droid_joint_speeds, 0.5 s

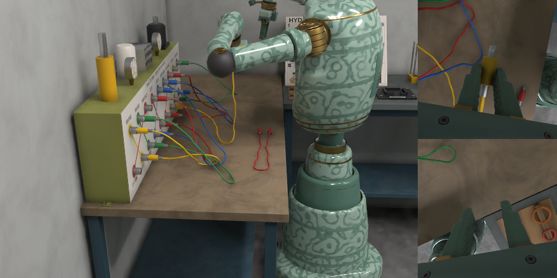R joints 99 78 -72 132 138 -122 96, 367 -329 1115, 18 1 -98, 0 -100 0, 34. L joints 84 44 -69 130 116 -95 35, 378 77 1069, 10 -41 -90, -98 -21 -1, 17. Torso joints 347. Base. Camera -223 1922 1586, 33 -86 -39, -94 -35 -3

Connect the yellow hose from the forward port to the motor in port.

[0.00, 0.00, 0.00, 0.00, 0.00, 0.00, -0.01, 0.70, 0.00, -0.01, 0.00, 0.00, 0.00, 0.00, 0.00, 1.00, 0.000, 0.001, -0.001, -0.040]
